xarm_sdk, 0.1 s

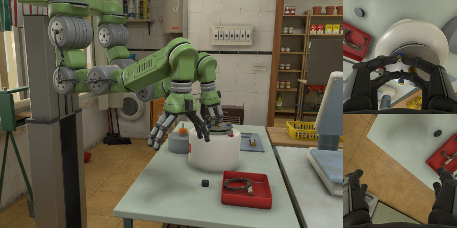R 506 -376 229, 0 1 -100, 76 66 0, 126, tips 19 -85 140, 18 85 140, -18 85 140, -18 -85 140. L 579 22 189, 16 9 -98, -50 87 0, 8, tips 18 11 130, 18 -13 130, -18 -5 130, -18 7 130. Base. Camera 646 -1236 503, -19 96 -21, 98 19 1
right.set_servo_cartesian([505.9, -376.3, 228.5, 179.9, -0.4, 131.0])
right.set_gripper_position(850)
right.move_thumb(18.6, -85.2, 139.8)
right.move_index(18.4, 84.8, 139.8)
right.move_middle(-18.4, 85.1, 139.8)
right.move_ring(-18.4, -85.2, 139.7)
left.set_servo_cartesian([578.8, 22.4, 188.5, 179.9, 10.7, -150.2])
left.set_gripper_position(52)
left.move_thumb(18.2, 10.9, 130.0)
left.move_index(18.4, -12.8, 130.3)
left.move_middle(-18.4, -5.2, 129.9)
left.move_ring(-18.4, 6.9, 129.8)
base.move(0.0, 0.0, 0.0)

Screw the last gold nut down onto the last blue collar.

right.set_servo_cartesian([506.0, -376.1, 228.6, 179.9, -0.4, 131.0])
right.move_thumb(18.6, -84.7, 139.8)
right.move_index(18.4, 85.0, 139.9)
right.move_middle(-18.4, 84.9, 139.8)
right.move_ring(-18.4, -84.8, 140.2)
left.set_servo_cartesian([580.5, 17.7, 187.7, 179.8, 10.7, -165.7])
left.set_gripper_position(0)
left.move_thumb(18.2, 6.9, 128.0)
left.move_index(18.4, -5.7, 127.2)
left.move_middle(-18.4, 1.0, 126.7)
left.move_ring(-18.4, 1.9, 126.8)
base.move(0.1, -0.1, 0.0)
